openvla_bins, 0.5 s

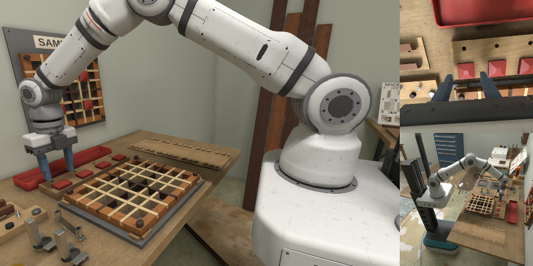R -401 109 593, -1 95 31, 46 -27 84, 52. Base. Camera 361, 1 -95 -31

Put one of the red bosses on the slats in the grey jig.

127 151 136 128 129 126 120 128 128 128
